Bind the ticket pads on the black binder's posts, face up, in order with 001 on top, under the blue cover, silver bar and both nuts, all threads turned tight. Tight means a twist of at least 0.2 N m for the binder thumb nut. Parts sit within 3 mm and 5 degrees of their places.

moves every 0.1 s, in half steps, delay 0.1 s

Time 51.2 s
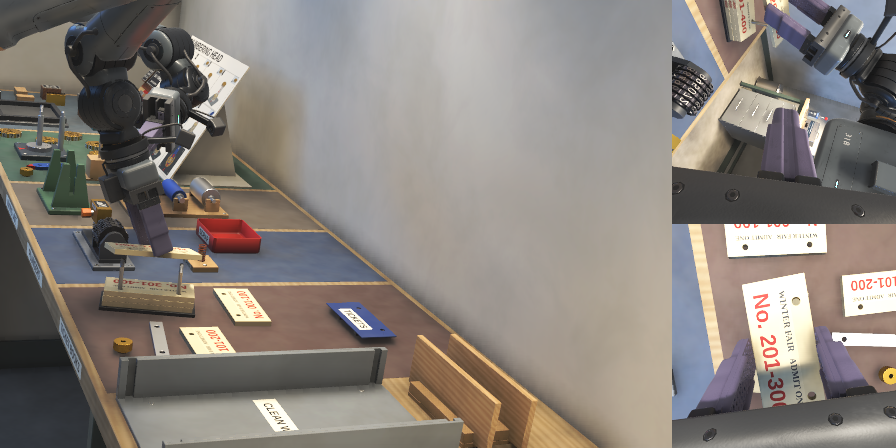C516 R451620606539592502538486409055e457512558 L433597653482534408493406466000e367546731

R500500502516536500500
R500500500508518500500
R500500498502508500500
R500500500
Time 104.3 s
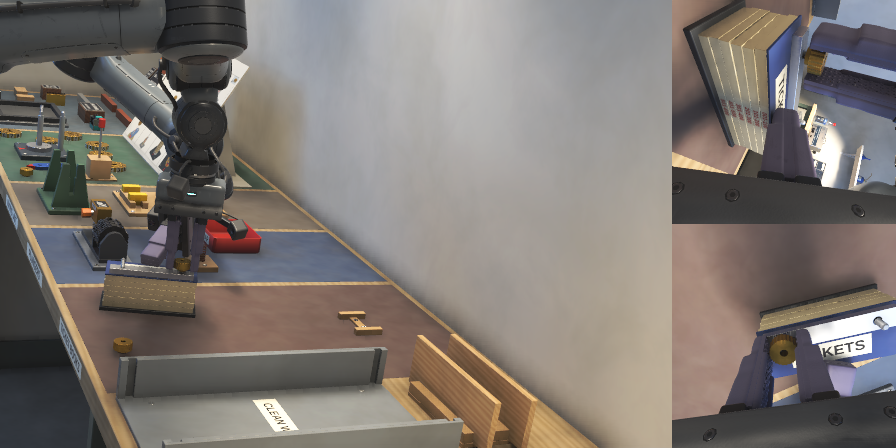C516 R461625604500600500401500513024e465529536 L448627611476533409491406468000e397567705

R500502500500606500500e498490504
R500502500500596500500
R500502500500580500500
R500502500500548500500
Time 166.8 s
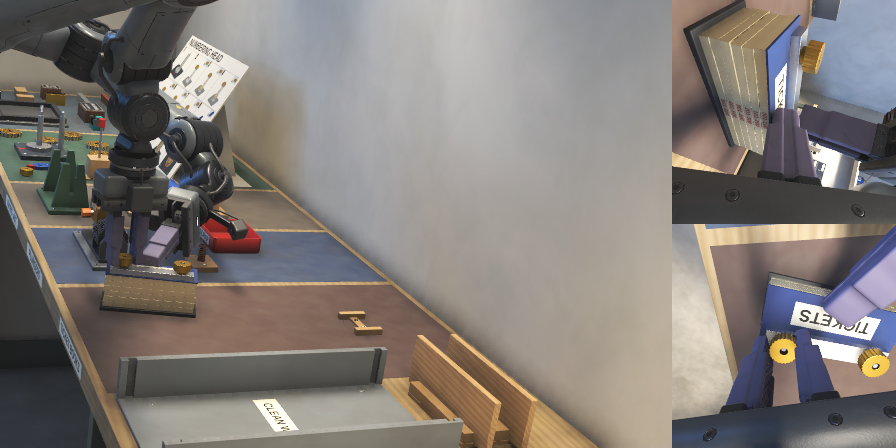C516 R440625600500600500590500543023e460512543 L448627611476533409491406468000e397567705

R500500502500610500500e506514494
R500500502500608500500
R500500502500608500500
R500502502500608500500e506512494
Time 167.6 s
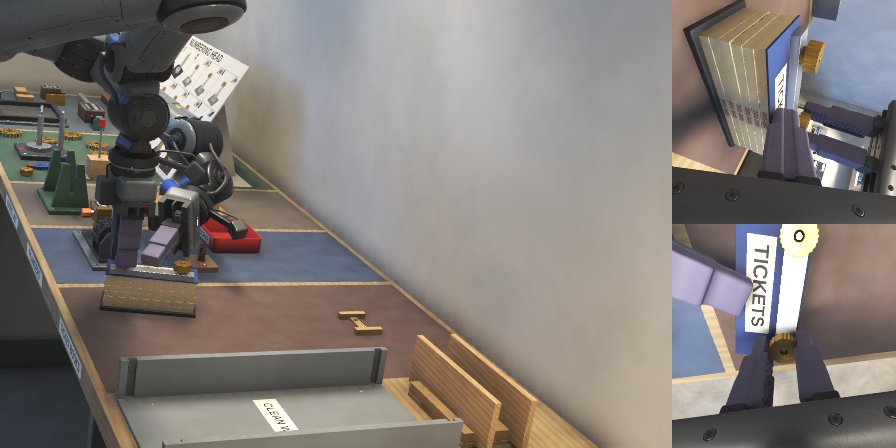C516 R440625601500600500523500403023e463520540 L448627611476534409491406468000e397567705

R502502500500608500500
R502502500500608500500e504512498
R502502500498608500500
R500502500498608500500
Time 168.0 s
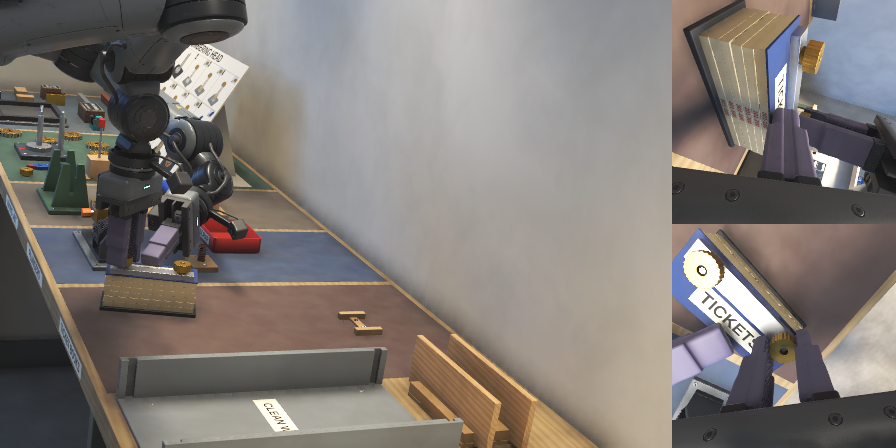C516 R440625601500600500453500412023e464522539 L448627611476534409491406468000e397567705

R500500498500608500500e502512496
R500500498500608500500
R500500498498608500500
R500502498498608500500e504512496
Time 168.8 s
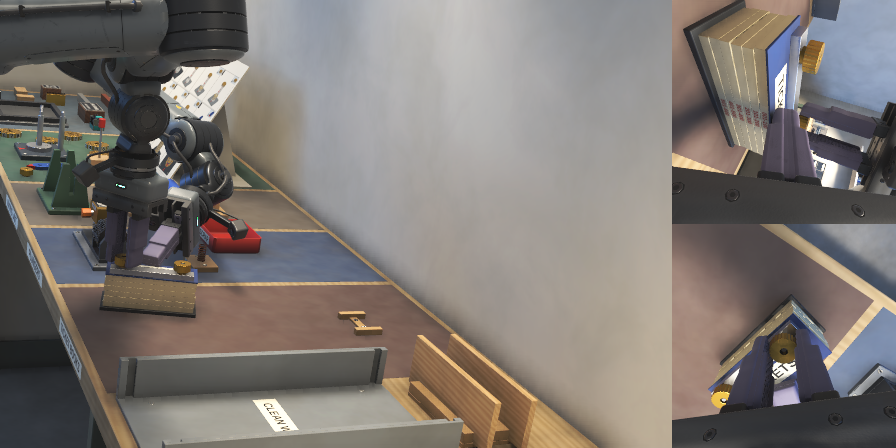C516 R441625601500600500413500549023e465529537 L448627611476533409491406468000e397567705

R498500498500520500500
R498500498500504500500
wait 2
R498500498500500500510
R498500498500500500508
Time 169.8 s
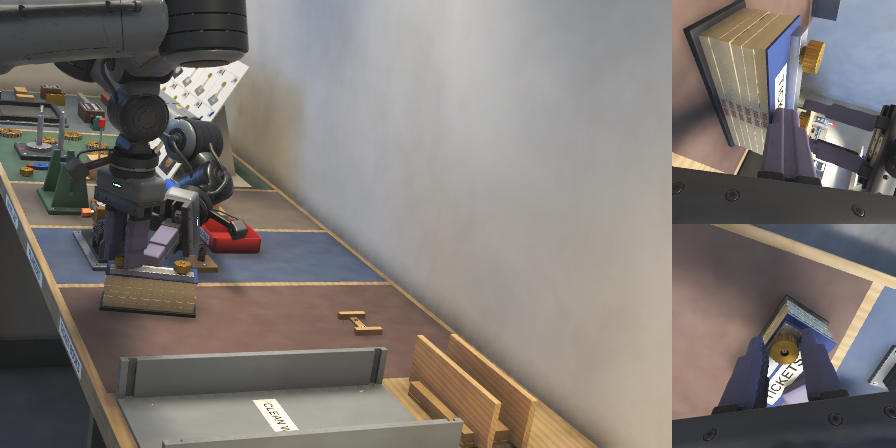C516 R440625600500600500420500559031e465529537 L448627611476534409491406468000e397567705

R500500502500400500500e496486506
R498500500500392500500
R498500498500392500500
R500502500500392500500e496484506
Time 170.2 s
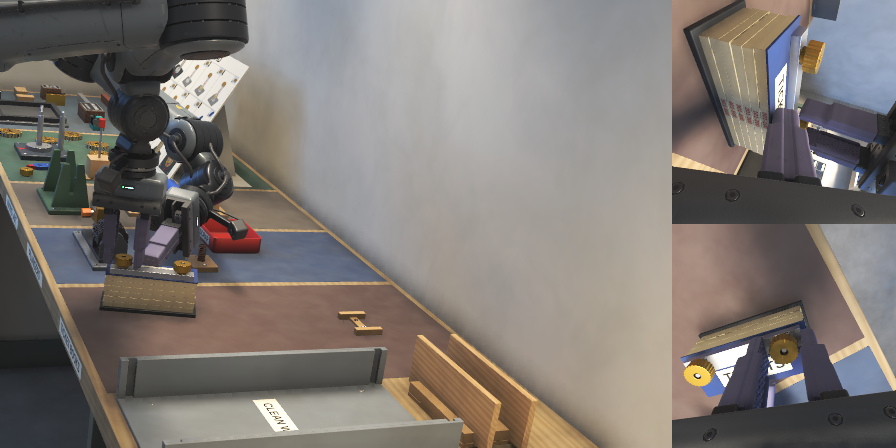C516 R440625601500600500401500489031e465527538 L448627611476533409491406468000e397567705

R500502500500392500500
R500500500500392500500
R498500500500392500500e496486504
R498500500500392500500
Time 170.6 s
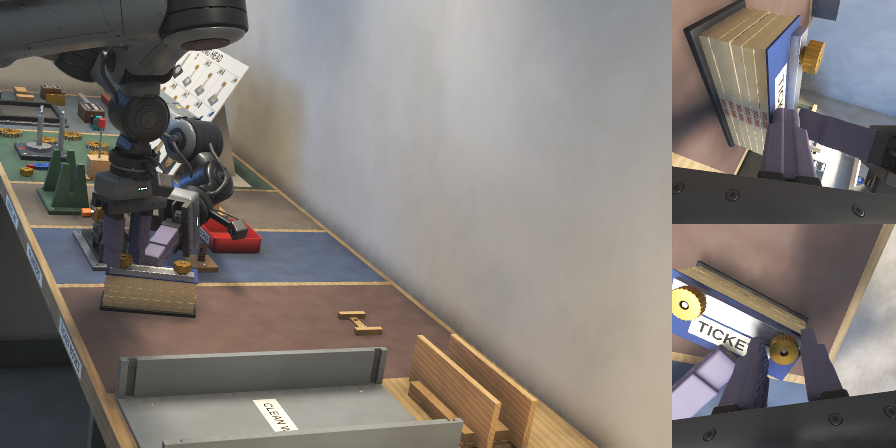C516 R440625601500600500441500419031e464524539 L448627611476533409491406468000e397567705

R500500500500392500500
R500500500500392500500e494482506
R500500500500392500500
R500500500500392500500
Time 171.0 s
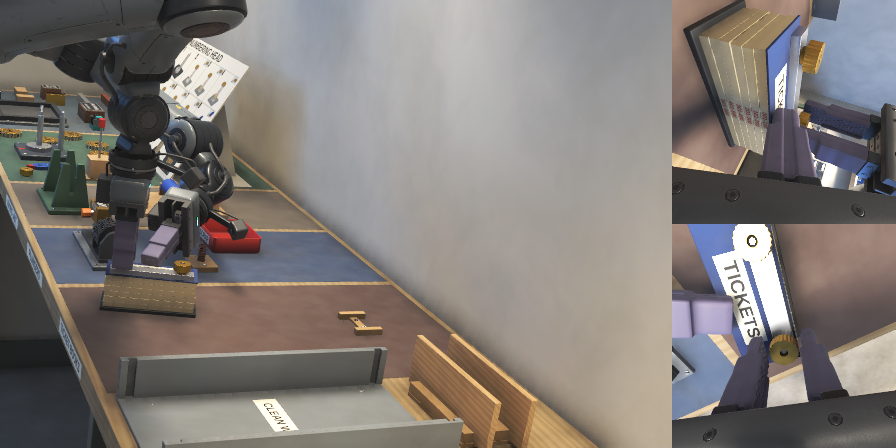C516 R440625601500600500520500402031e463521540 L448627611476533409491406468000e397567705

R498500500500392502500e494484506
R498500500500392502500
R500500500500392500500
R500500500500392500500e494484506
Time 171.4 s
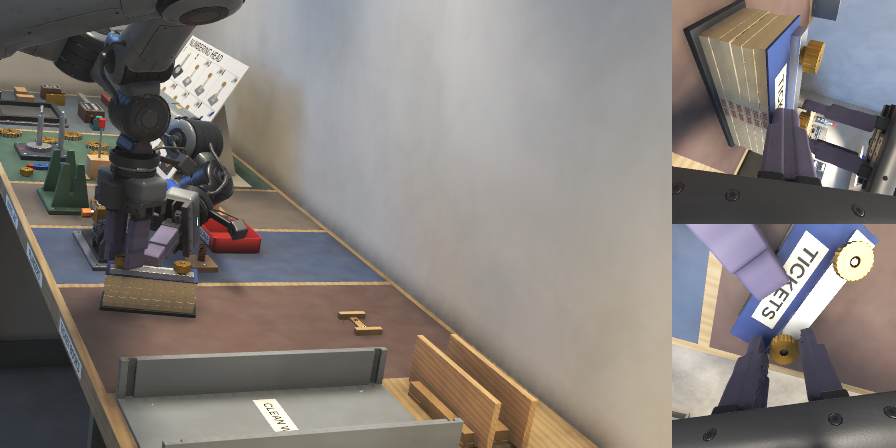C516 R440625601500600499586500449031e462517541 L448627611476534409491406468000e397567705

R500500500502392500500
R498500500502392500500
R498500498500392500500e492482508
R500500500500392500500
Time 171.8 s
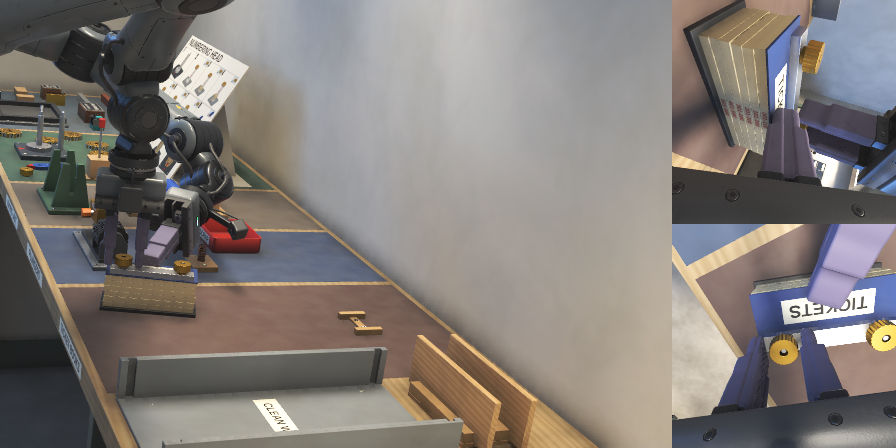C516 R440625601500600500596500529031e461515542 L448627611476534409491406468000e397567705

R500500500500392500500
R498500500500392500500e492482508
R498500500500392500500
R500500500500390502500
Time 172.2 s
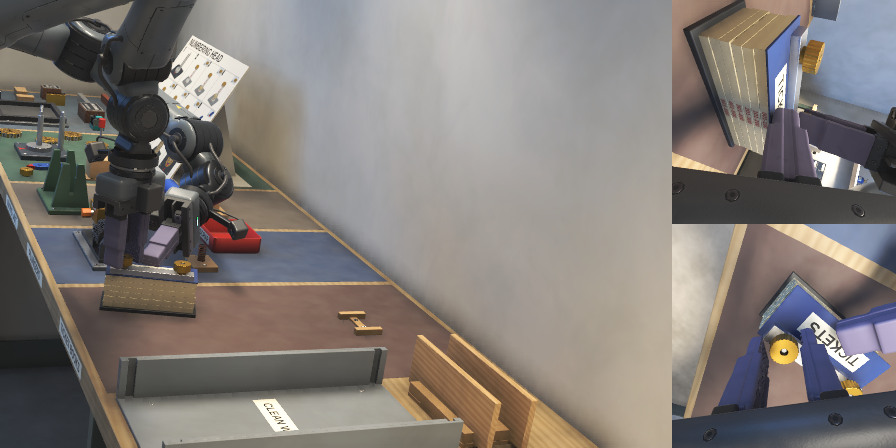C516 R440625601500600500543500590031e459511544 L448627611476534409491406468000e397567705

R500500498500404502500e490486508
R500500500500426500500
R498500500500454500500
R498500500500482500500
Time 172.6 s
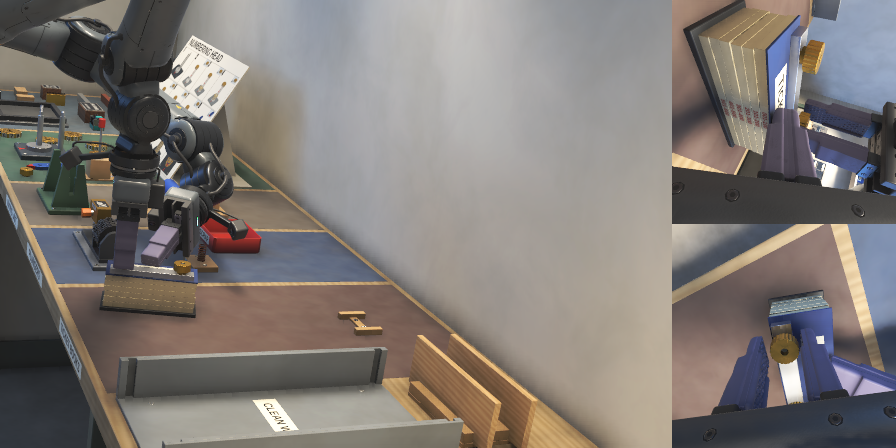C516 R440625601500600500480500598031e457507546 L448627611476533409491406468000e397567705

R500500500
R500500500500500500500
hold
hold
R500500500500500500469
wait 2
R498500500
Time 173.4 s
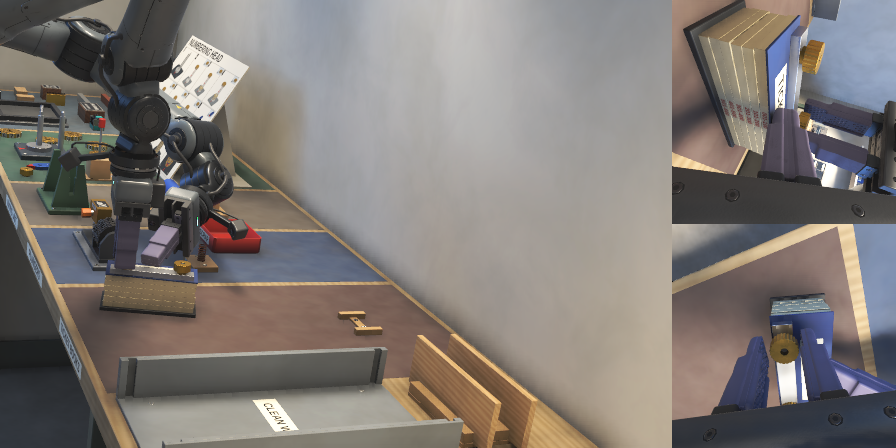C516 R441625601500600500475500597031e457507546 L448627611476534409491406468000e397567705

hold
hold
R498500500500524500500
R498500500500570500500
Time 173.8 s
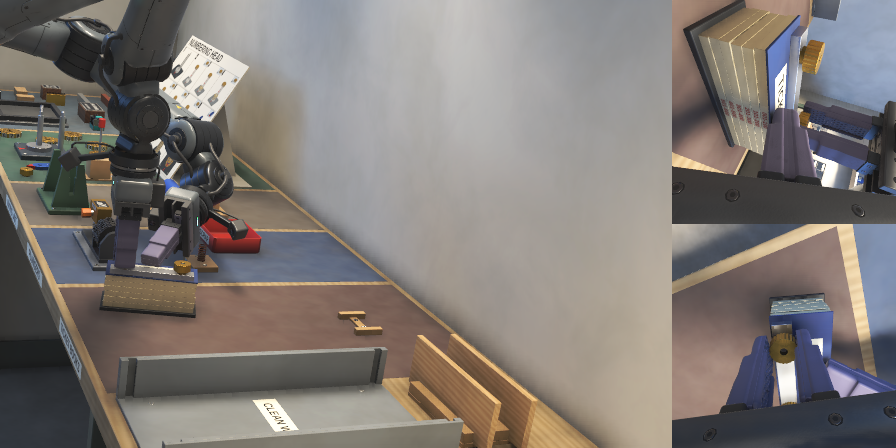C516 R441625601500600500475500597023e457507546 L448627611476534409491406468000e397567705

R498500500500600500500
R498500500500606500500e506514494
R498500500500608500500
R498500500500608500500
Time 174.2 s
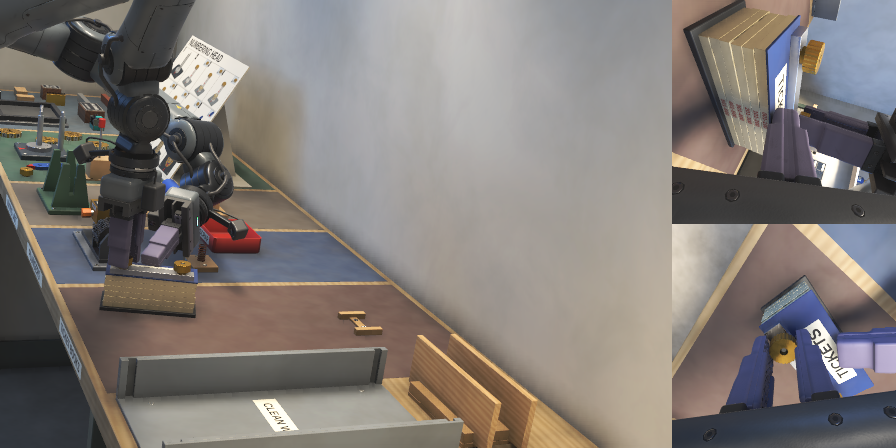C516 R441625601500600500540500592023e459510544 L448627611476533409491406468000e397567705

R498500500500608500500e508514494
R498500500500608500500
R500500500500608500500
R500500500500608500500e504514496
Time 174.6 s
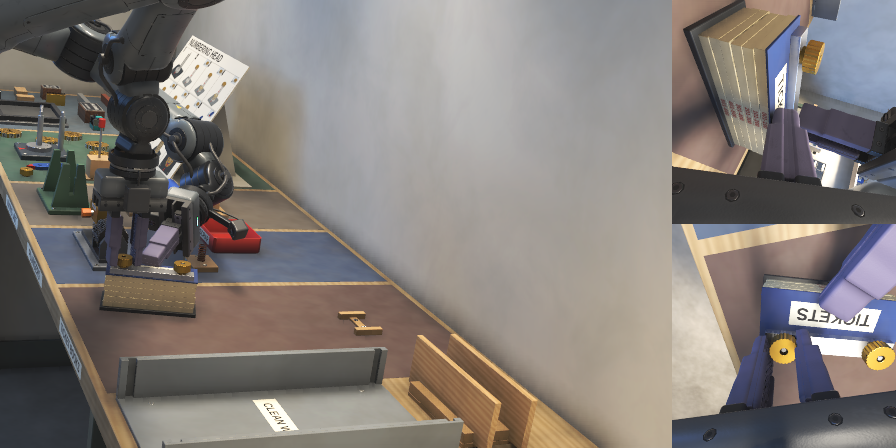C516 R440625600500600500597500523023e461515542 L448627611476534409491406468000e397567705

R500500502500610500500
R500500502500610500500
R500500502500608500500e506514494
R500500500500608500500
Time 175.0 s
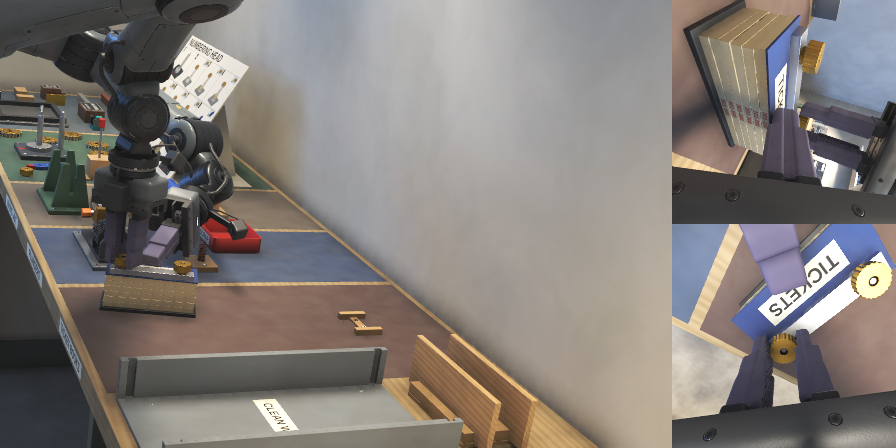C516 R440625600500600500587500451023e462517541 L448627611476534409491406468000e397567705

R500500500500608500500e504512496
R500500500500608500500
R500500500500608500500
R500500500500608500500e502512498
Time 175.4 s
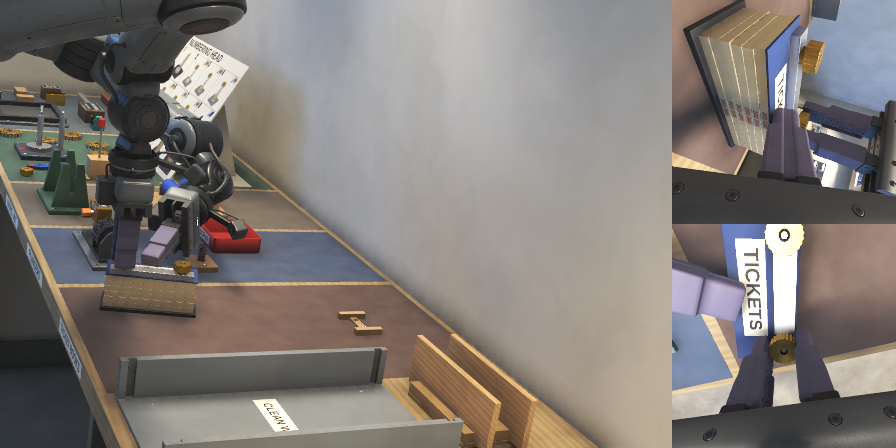C516 R440625601500600500513500401023e463522539 L448627611476534409491406468000e397567705

R500500500498608500500
R500500500498608500500
R500500500500610500500e502510498
R500500500500610500500
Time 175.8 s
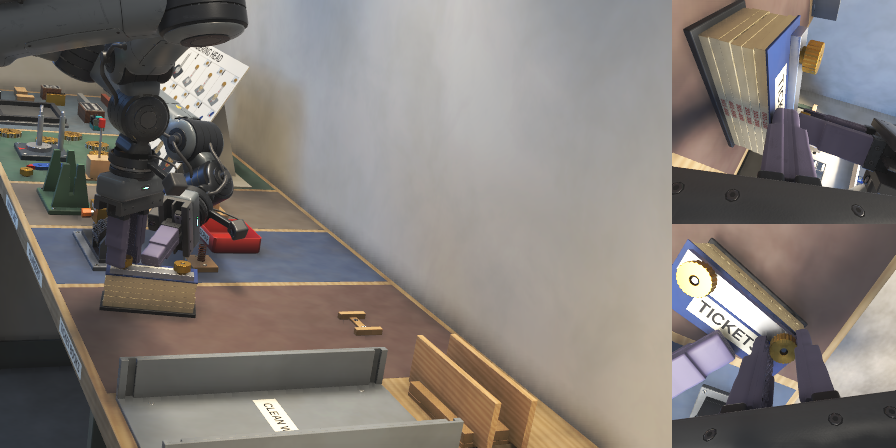C516 R440625601500600500444500417023e464524539 L448627611476534409491406468000e397567705

R500500500500608500500
R500500500498608500500
R500500500498608500500e504510498
R500500500500608500500
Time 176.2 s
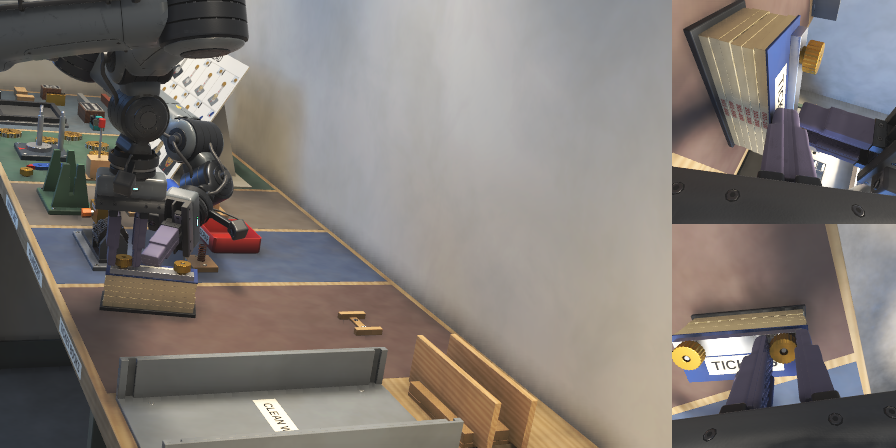C516 R440625601500600500401500486023e465527538 L448627611476534409491406468000e397567705

R500500498500596500500
R500500500500574500500e502506496
R498500500500546500500
R498500500500520500500
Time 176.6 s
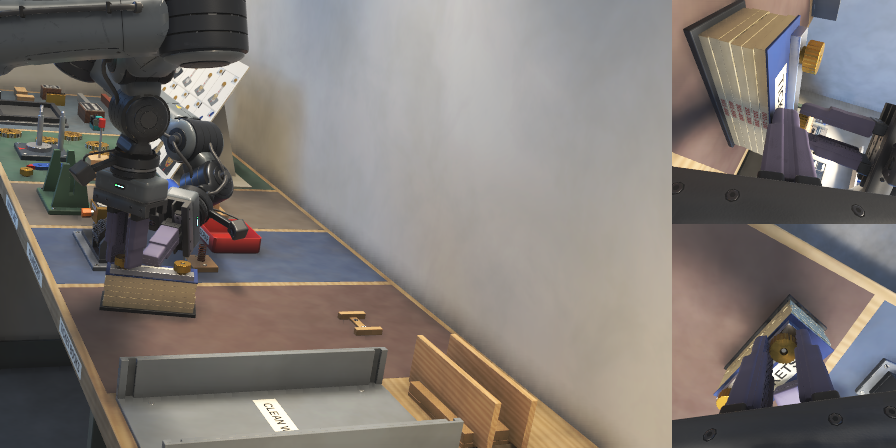C516 R440625601500600500416500554023e465529537 L448627611476534409491406468000e397567705

hold
hold
R498500500500498500510
R498500500500498500507
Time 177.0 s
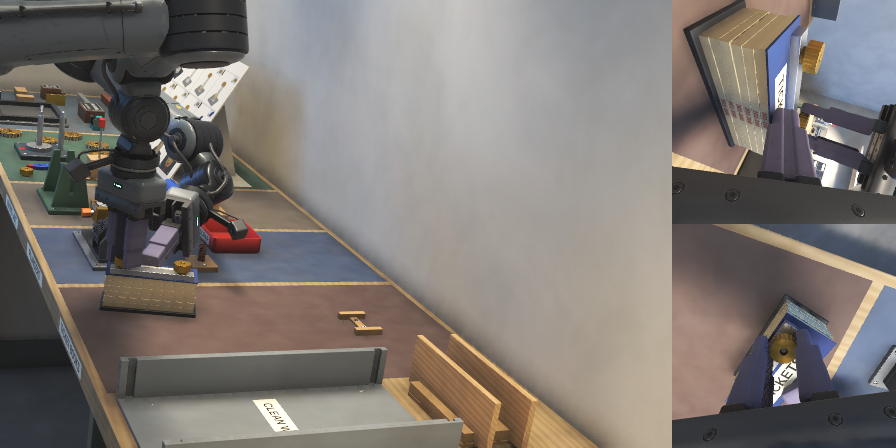C516 R441625601500600500421500562023e465529537 L448627611476534409491406468000e397567705

R498500500500500500500
hold
hold
hold
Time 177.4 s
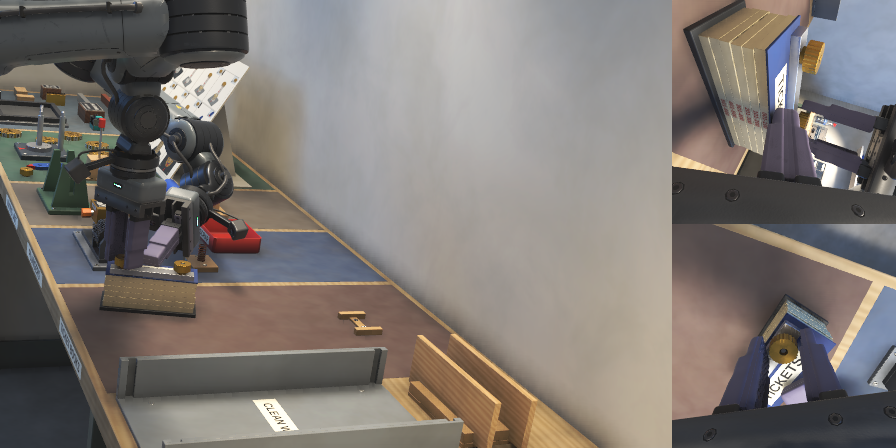C516 R440625601500600500421500561030e465529537 L448627611476533409491406468000e397567705

R500500500500492500500
R500500500500454500500
R500500498500414500500e496486504
R500500498500396500500
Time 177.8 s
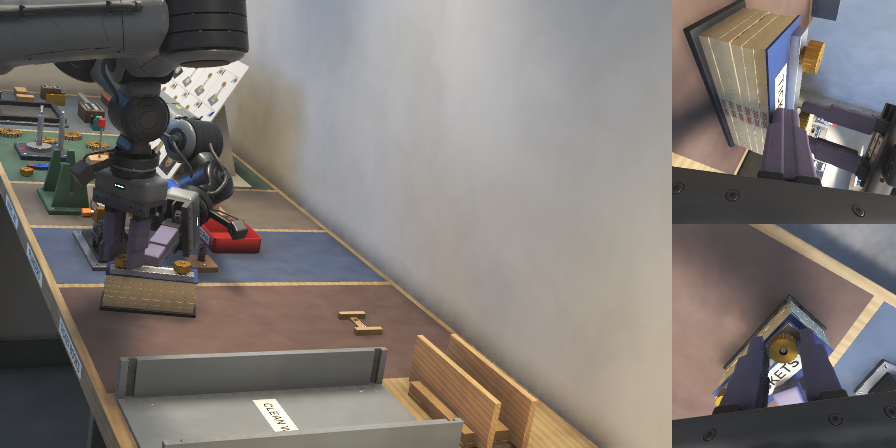C516 R440625601500600500408500540030e465529538 L448627611476534409491406468000e397567705

R500500500500392500500
R500500502500392500500e496486506
R500500500500392500500
R498500498500392500500
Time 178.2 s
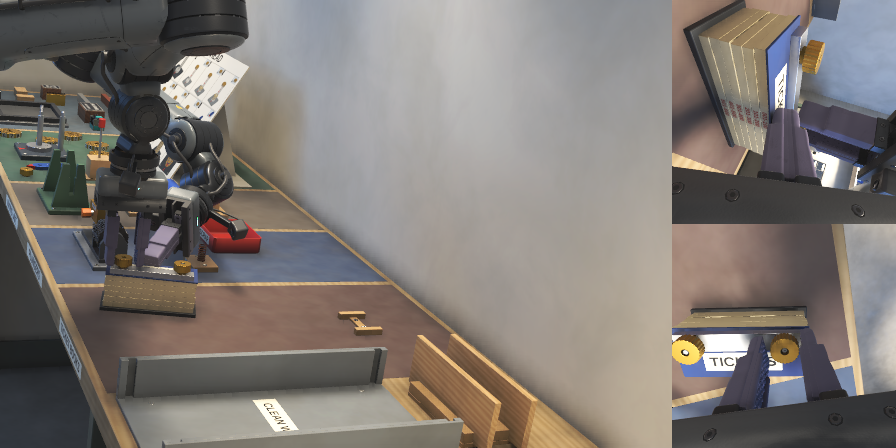C516 R441625601500600500408500460030e465526538 L448627611476533409491406468000e397567705

R498500500500392500500e496484506
R500502500500392500500
R500502500500392500500
R500500500500392500500e494482506
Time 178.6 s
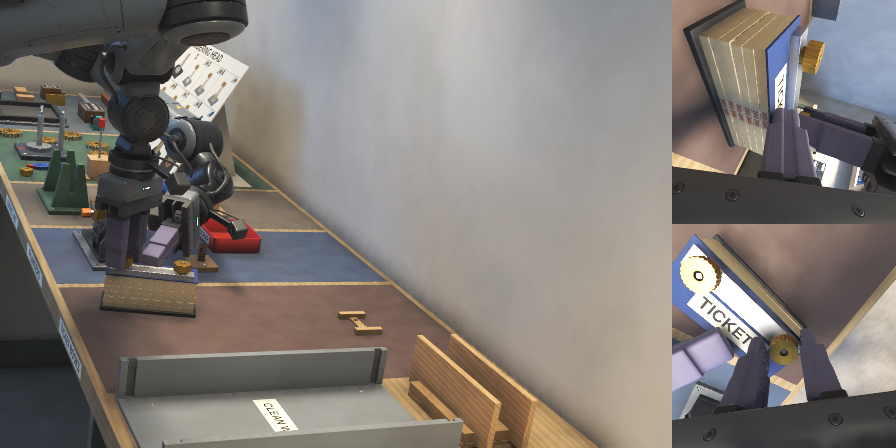C516 R440626601500600500468500405030e464523539 L448627611476534409491406468000e397567705

R500498500500390500500
R498500500500390502500
R498500500500392502500e494486506
R500500500500392500500
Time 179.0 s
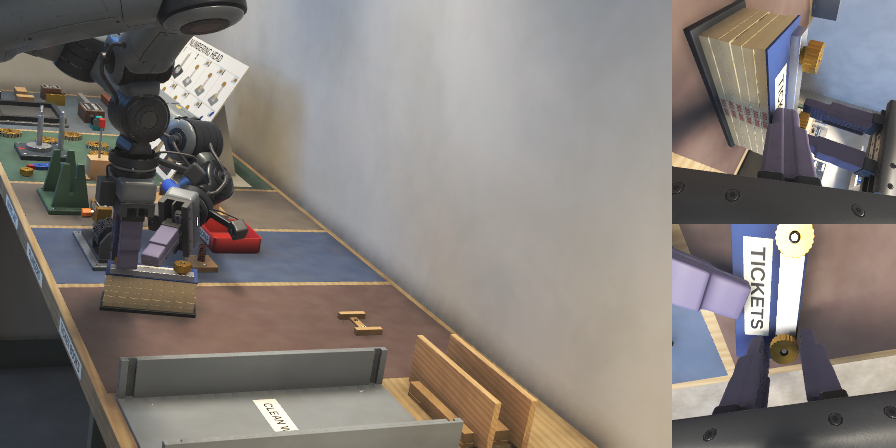C516 R440625601500600500549500413030e463520540 L448627611476534409491406468000e397567705

R500500500502392500500
R498500500500392500500e496484502
R498500500500392500500
R500500500500392500500e492482506
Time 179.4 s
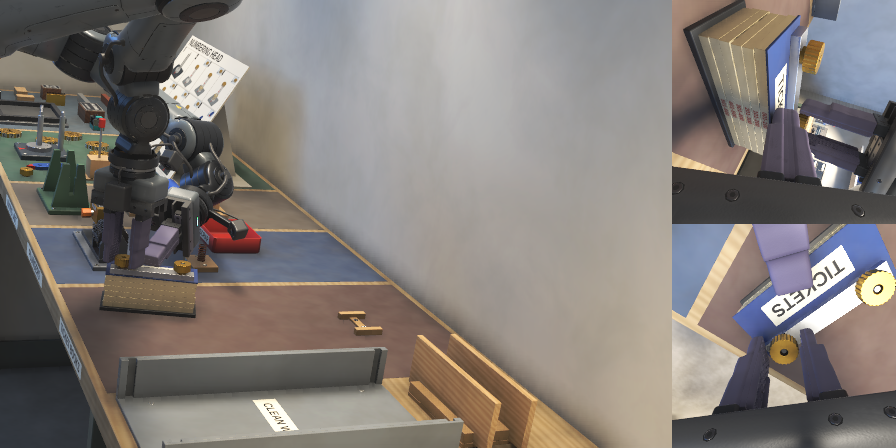C516 R440625601500600500598500478030e461517542 L448627611476534409491406468000e397567705

R500500500500392500500
R498500500500392500500
R498500500500392502500e492482506
R500500498500392502500
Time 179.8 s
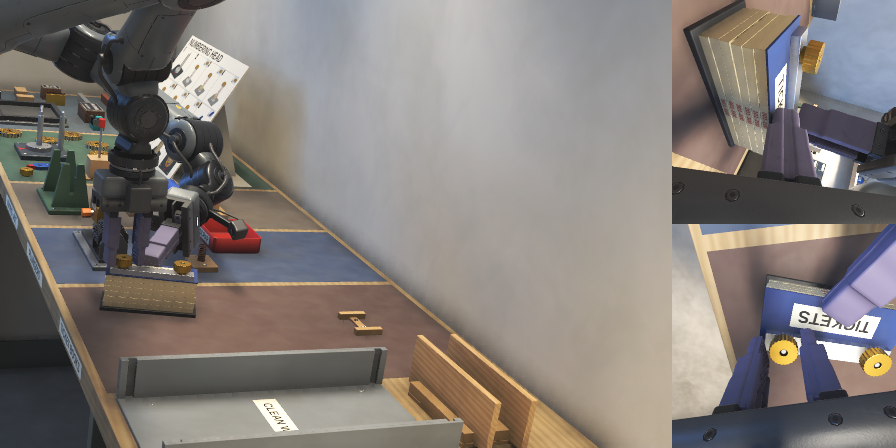C516 R440625601500600500576500565030e459512544 L448627611476534409491406468000e397567705

R500500500500392500500
R498500500500392500500e492484510
R498500500500394500500
R500500500500414500500
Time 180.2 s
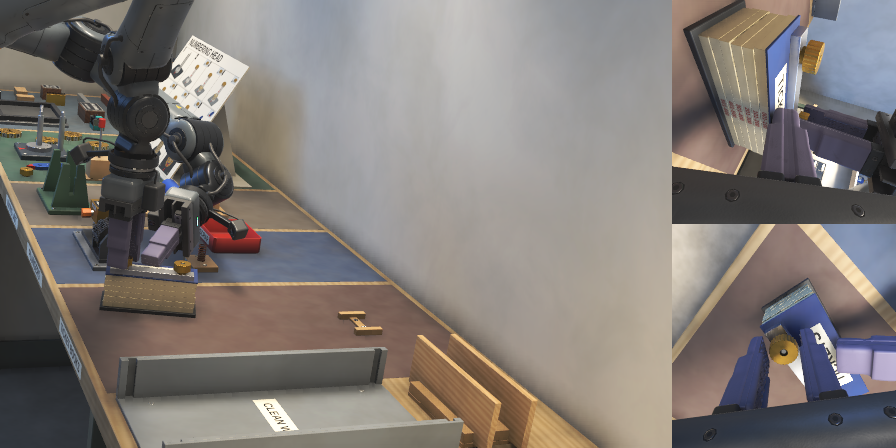C516 R440625601500600500514500599030e458510545 L448627611476534409491406468000e397567705

R500500500500440500500
R500500498500468500500
hold
hold
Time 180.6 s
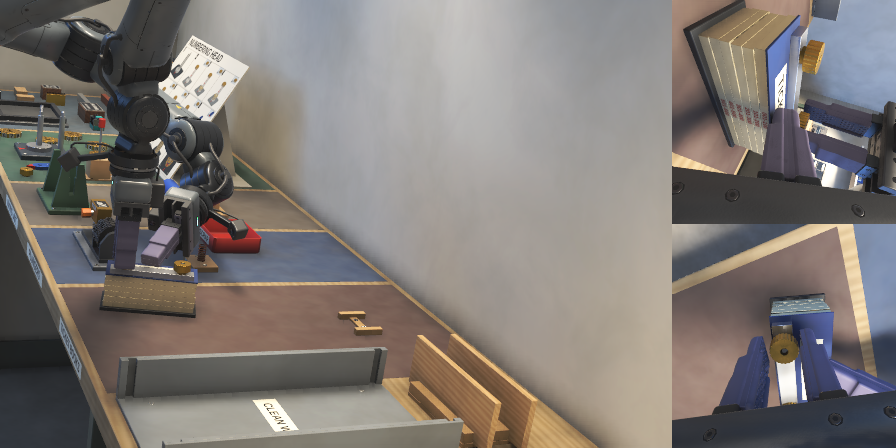C516 R440625601500600500475500597030e457508546 L448627611476534409491406468000e397567705

hold
R500502500500500500469
hold
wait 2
R498500500
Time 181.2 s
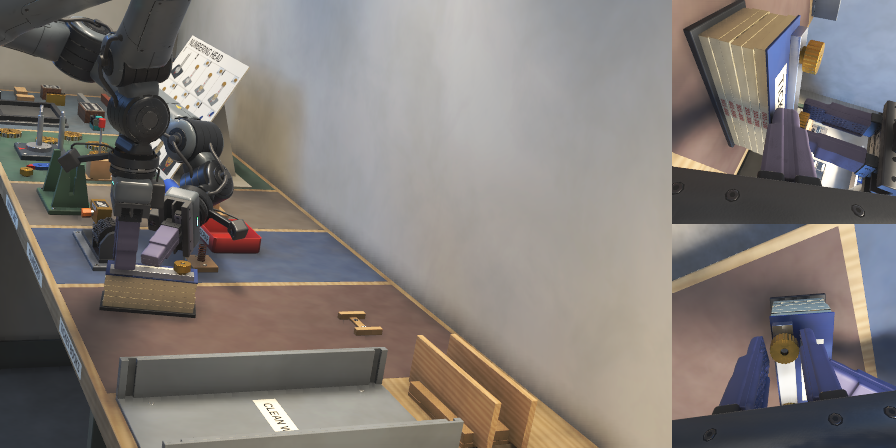C516 R441625601500600500475500597028e457508546 L448627611476534409491406468000e397567705

hold
R498500500500526500500e498498502
R498500500500570500500
R498500500500598500500
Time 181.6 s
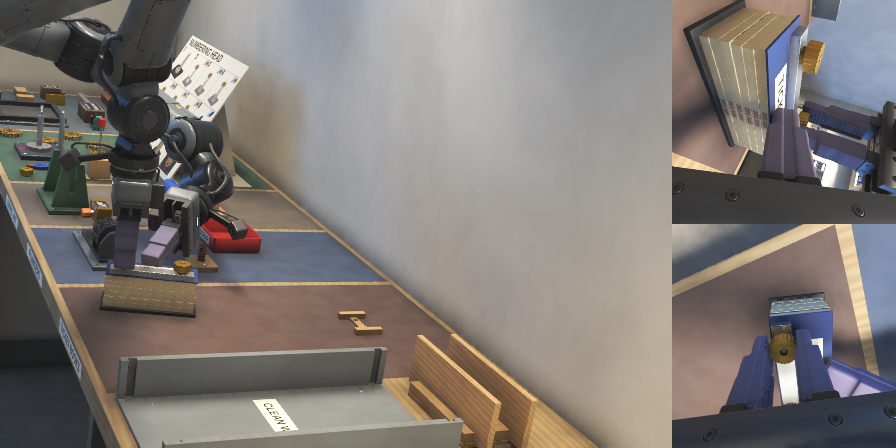C516 R441625601500600500483500599024e457508546 L448627611476533409491406468000e397567705

R498500500500606500500
R498500500500608500500e508512494
R498500500500608500500
R498500500500608500500
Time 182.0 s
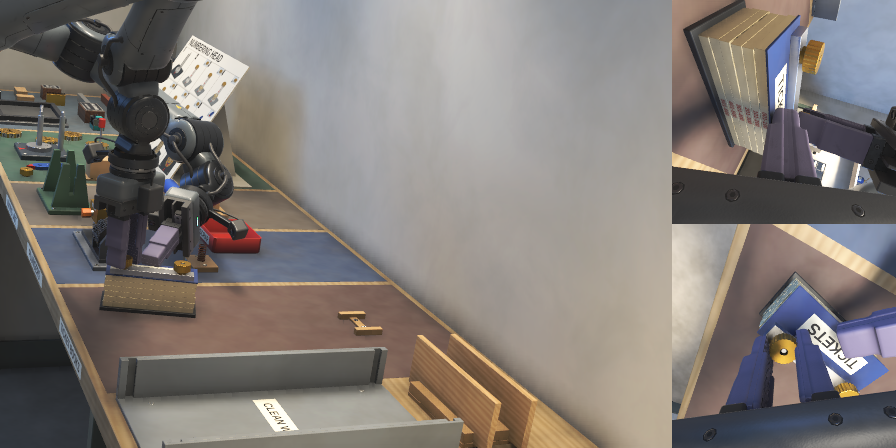C516 R441625601500600500558500582024e459511544 L448627611476534409491406468000e397567705

R498500500500610500500e506514492
R498500502500610500500
R500500502500608500500
R500500502500608500500e508514492
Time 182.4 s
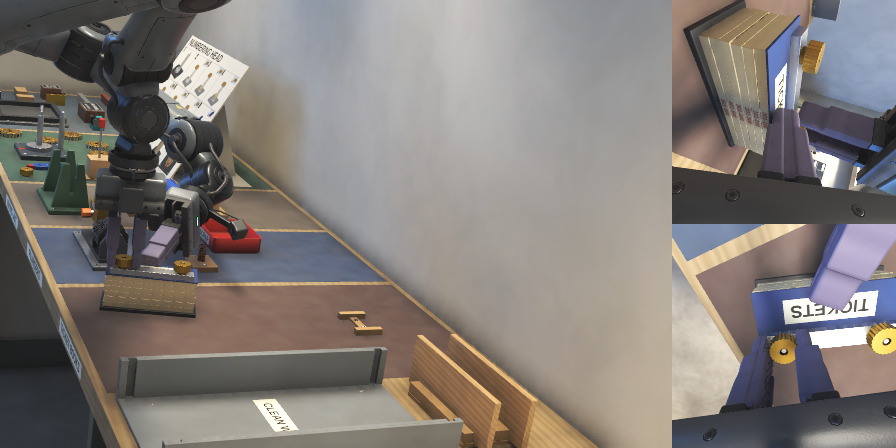C516 R440625600500600499599500512024e461515543 L448627611476534409491406468000e397567705

R500500502500608500500
R500500502500608500500e504510496
R500500502500608500500
R500500502500610498500
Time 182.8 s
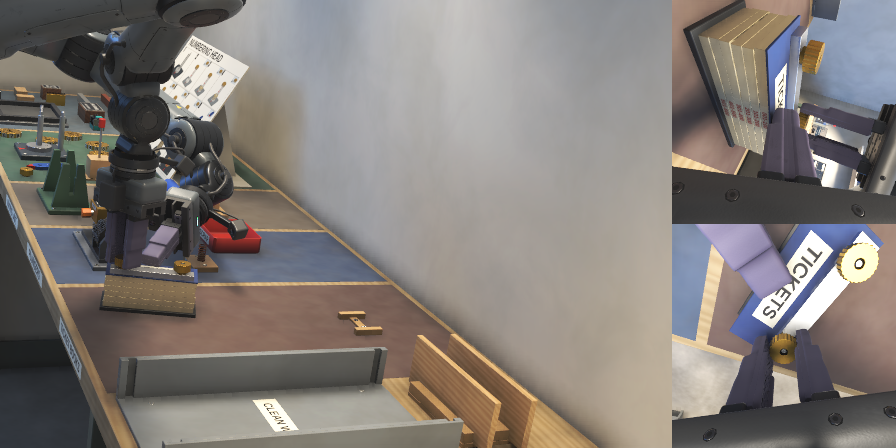C516 R440625601499600500569500427024e462519541 L448627611476534409491406468000e397567705

R500500500500610498500
R500500500500608500500e504512494
R500500500500608500500
R500500500500608500500
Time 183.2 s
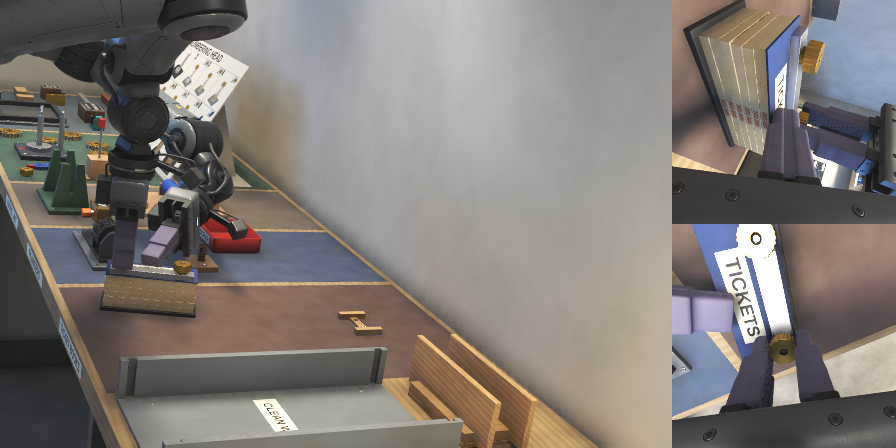C516 R440626601500600500503500400024e463521540 L448627611476534409491406468000e397567705

R500500500500608500500e504512494
R500500500500608500500
R500500500500610500500
R500500500500608500500e502510498
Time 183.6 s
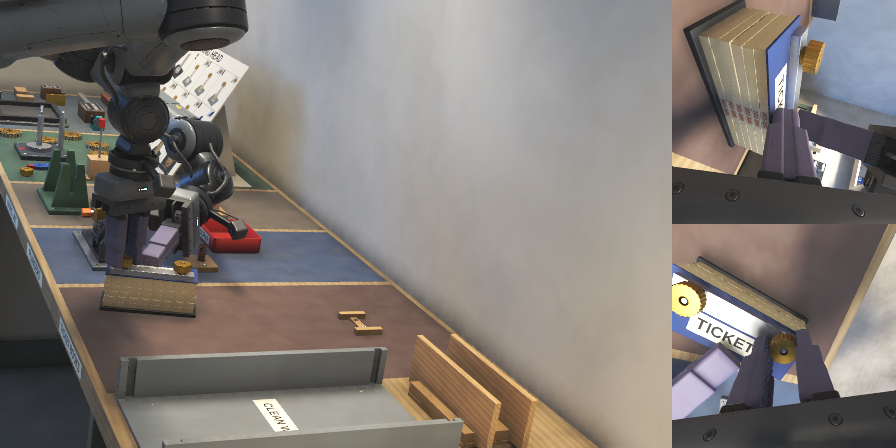C516 R440626601500600500428500431024e464525539 L448627611476534409491406468000e397567705

R500500500500608500500
R500500500498610500500
R500500500498608500500e504510498
R500500500500596500500
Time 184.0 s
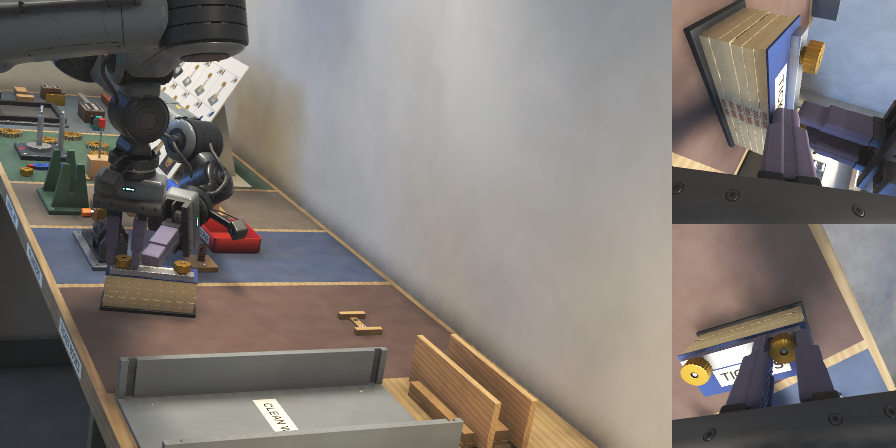C516 R440626601500600500402500517024e465528538 L448627611476534409491406468000e397567705

R500500500500574500500
R500500500500546500500
R500500500500520500500
hold
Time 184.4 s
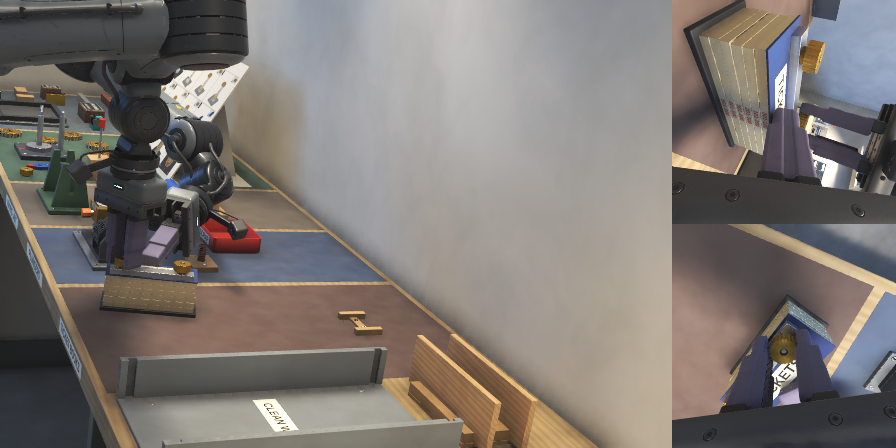C516 R440626601500600500420500559024e466530537 L448627611476534409491406468000e397567705

hold
R498500500500500500510
R498500500500500500507
hold
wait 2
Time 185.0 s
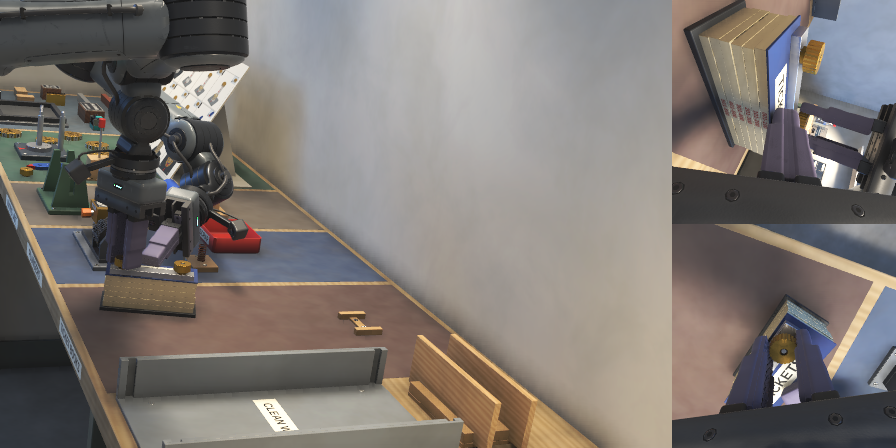C516 R440626601500600500421500561024e466530537 L448627611476534409491406468000e397567705

hold
R500500500500492500500
R500500500500454500500e498488502
R500500500500414500500
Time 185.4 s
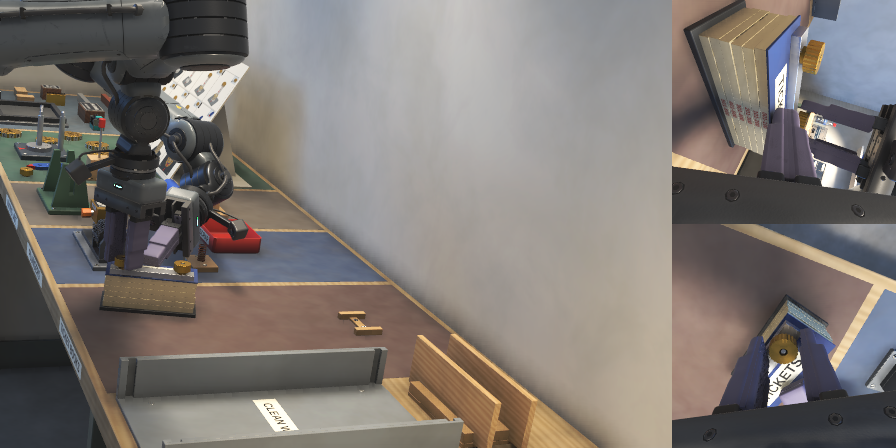C516 R440626601500600500416500555031e466530537 L448627611476534409491406468000e397567705

R500500500500396500500
R498500500500392500500e498488502
R498500500500392500500
R500500500500392500500e496484504
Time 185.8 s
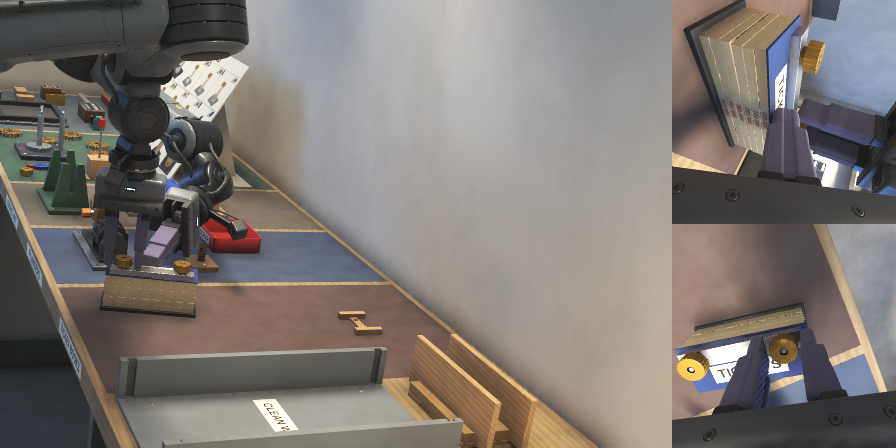C516 R440626601500600500402500479031e465527538 L448627611476534409491406468000e397567705

R500500500500392500500
R500500500500392500500e496482504
R500500500500392500500
R500500498500392502500
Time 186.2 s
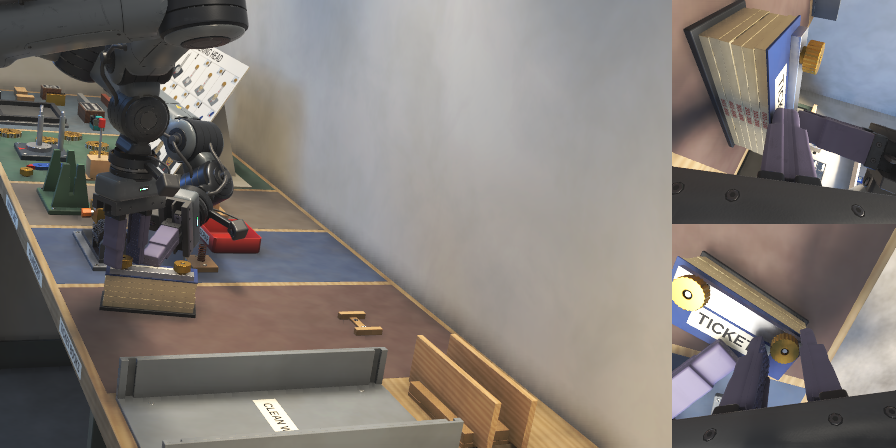C516 R441625601500600500449500414031e464524539 L448627611476534409491406468000e397567705

R498500500500390502500e496486502
R500500500502392500500
R498502500502392500500e494484506
R500500500500392500500
